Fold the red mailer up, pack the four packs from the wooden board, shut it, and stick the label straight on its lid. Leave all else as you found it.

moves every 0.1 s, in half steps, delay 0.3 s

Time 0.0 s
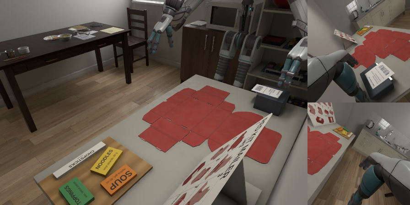C533 R507595532499600499426499433119t521486652i530630654m506630655e538588656 L637602444500600500574500567119t521513652i530370654m506370654e723598536

hold
B500499500
B500497500
B501493500
B501489500
B501486500
B501483500
B502480500
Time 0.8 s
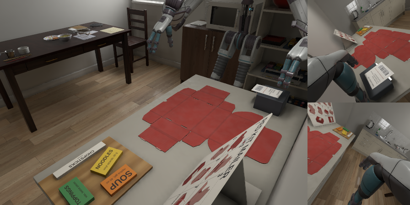C533 R507595533499600499426499433119t521486652i530630654m506630655e537588657 L636602445500600500574500567119t521513652i530370654m506370654e723598537

B502476500
B503473500
B503471500
B503469500
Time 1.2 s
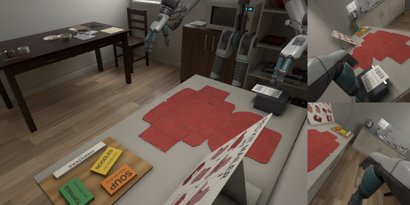C533 R502595537499600499426499433119t521486652i530630654m506630655e532588661 L631602449500600500574500567119t521513652i530370654m506370654e718598542

B503466500
B503464500
B503462500
B503461500
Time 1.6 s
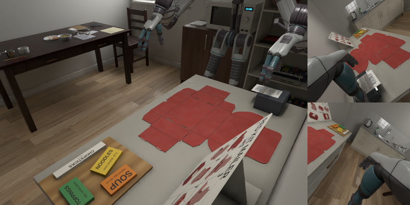C533 R493596545499600499426499433119t521486652i530630654m506630655e523588669 L622602457500600500574500567119t521513652i530370654m506370654e709598550

B503460501
B504459501
B504459500
B504459500
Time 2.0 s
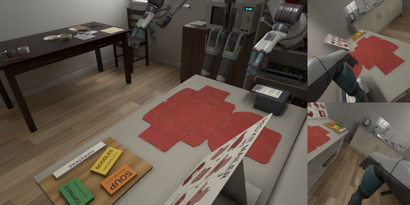C533 R482595556499600499426499433119t521486652i530630654m506630655e512588679 L611602468500600500574500567119t521513652i530370654m506370654e698598560

B503459500
B504458500
B504459500
B504460500
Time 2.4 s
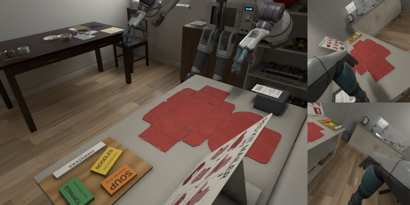C533 R469595567499600499426499433119t521486652i530630654m506630655e499588691 L599601479500600500574500567119t521513652i530370654m506370654e685598572

B503462500
B503464500
B503466500
B503467500
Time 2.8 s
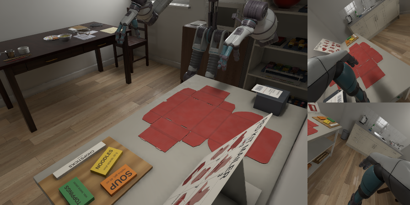C533 R457595579499600499426499433119t521486652i530630654m506630655e487588702 L587601491500600500574500567119t521513652i530370654m506370654e673598583

B502469500
B502472500
B502476500
B502479500
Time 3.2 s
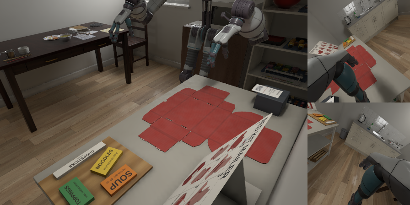C533 R446595588499600499426499433119t521486652i530630654m506630655e476588712 L576601500500600500574500567119t521513652i530370654m506370654e662598593

B502481501
B502484500
B501488500
B501492500
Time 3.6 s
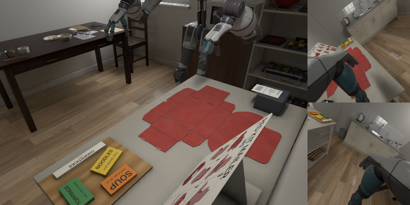C533 R439595596499600499426499433119t521486652i530630654m506630655e469588719 L568601508500600500574500567119t521513652i530370654m506370654e655598600

B500495500
hold
B501499501
B502498503
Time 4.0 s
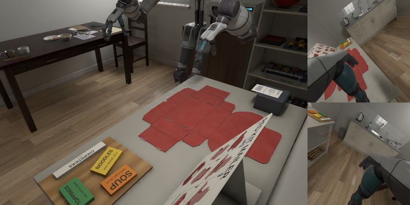C533 R434596599500600499426499432119t521486652i530630654m506630655e465588723 L564601511500600500574500567119t521513652i530370654m506370654e651598604

B503495505
B504493506
B506492508
B507491510
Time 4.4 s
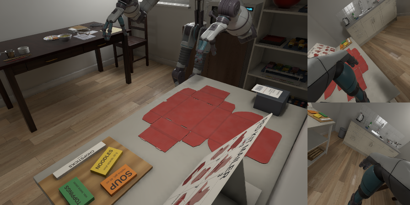C533 R435595598499600499427499432119t521486652i530630654m506630655e463588722 L565602511500600500573500568119t521513652i530370654m506370654e650598605

B507489512
B508487513
B510486514
B511484516
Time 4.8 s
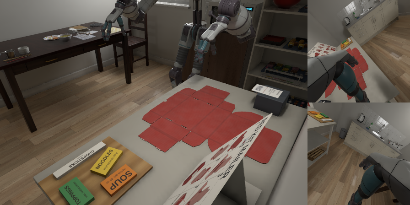C533 R433595596499600499428499431119t521486652i530630654m506630655e460588721 L565601512500600500572500569119t521513652i530370654m506370654e649598606

B512483518
B513481519
B515480521
B516478522
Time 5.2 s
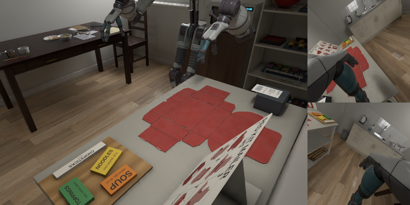C533 R432595592499600499431499428119t521486652i530630654m506630655e454588717 L567601513500600500569500572119t521513652i530370654m506370654e647598611

B516477524
B517475525
B518474527
B519473528
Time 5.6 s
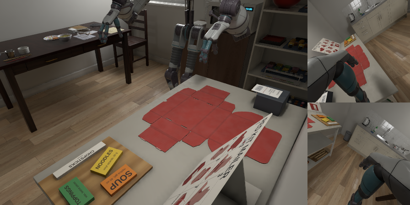C533 R430595585499600499435499424119t521486652i530630654m506630655e444588711 L570601514500600500565500576119t521513652i530370654m506370654e644598617

B520472530
B521470531
B522469532
B523468533
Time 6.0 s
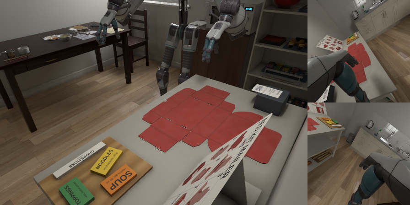C533 R428595577499600499441499419119t521486652i530630654m506630655e433588704 L573601516500600500559500581119t521513652i530370654m506370654e639598624

B524467534
B525466535
B525465536
B526465537
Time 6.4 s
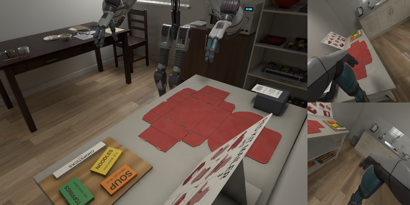C533 R426595566500600499449499414119t521486652i530630654m506630655e420588693 L576601519500600500551500586119t521513652i530370654m506370654e632598632

B527464538
B527463539
B528461540
B528461541
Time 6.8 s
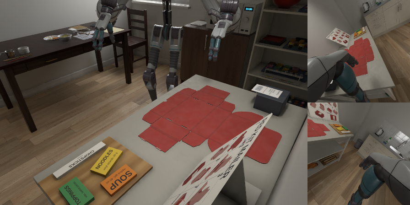C533 R426595553500600499458499409119t521486652i530630654m506630655e406588679 L579601522500600500542500591119t521513652i530370654m506370654e623598641

B529460542
B529460542
B530459542
B530459543
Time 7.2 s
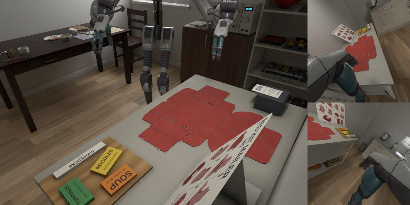C533 R427595540500600499468499405119t521486652i530630654m506630655e393588662 L583601526500600500532500595119t521513652i530370654m506370654e613598649

B531459544
B531458544
B531458544
B531458544
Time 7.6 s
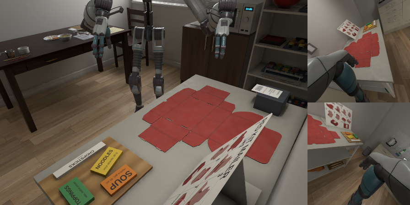C533 R429595526500600499480499402119t521486652i530630654m506630655e381588643 L586601531500600500520500598119t521513652i530370654m506370654e601598656

B531458544
B531457544
B531457545
B531457545
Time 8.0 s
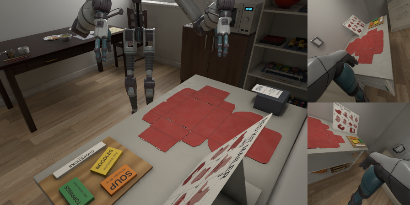C533 R434595511500600499493499400119t521486652i530630654m506630655e371588622 L588601536500600500508500600119t521513652i530370654m506370654e588598663

B531458545
B531458544
B531458544
B531458544
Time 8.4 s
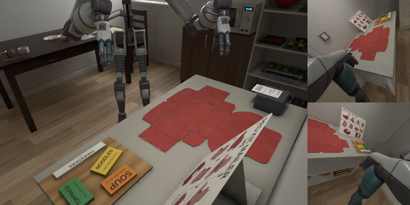C533 R440595497500600499505499400119t521486652i530630654m506630655e364588599 L590601542500600500495500600119t521513652i530370654m506370654e574598667

B531458543
B530459543
B529459542
B529460542
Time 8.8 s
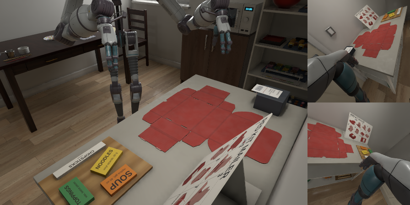C533 R448595485500600499518499402119t521486652i530630654m506630655e360588576 L592601548500600500482500598119t521513652i530370654m506370654e559598670

B529460541
B529461541
B528462540
B527463539
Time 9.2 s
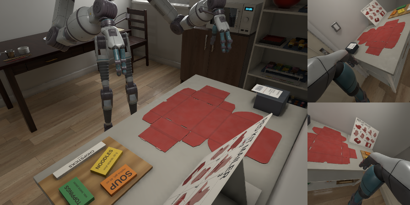C533 R457595473500600499530499405119t521486652i530630654m506630655e358588553 L592601553500600500470500596119t521513652i530370654m506370654e545598671

B526463538
B526464538
B526465537
B525466535
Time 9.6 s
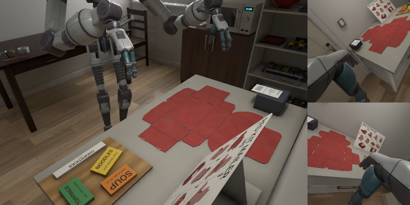C533 R467596463500600499540499409119t521486652i530630654m506630655e360588531 L592601558500600500460500591119t521513652i530370654m506370654e532598670

B524467534
B523468533
B522469532
B521471531
